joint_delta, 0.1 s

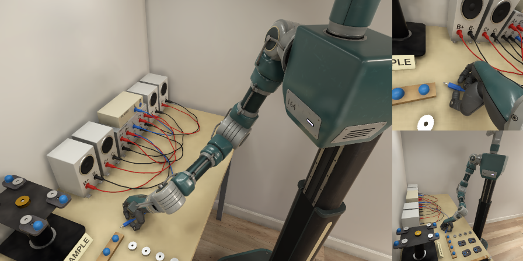R joints 12 12 -41 80 -27 -75 120, 529 -100 -1, 37 15 -92, 40 -92 1, 9, tips 18 30 106, 18 65 108, 7 44 74, -10 40 66, -21 39 60. Torso joints 876. Base. Camera 475 440 776, -22 -77 -60, -97 25 4

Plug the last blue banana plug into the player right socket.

R499499500495498504503501t500499500i500500500m500500500r500500500l500500500 B500500500
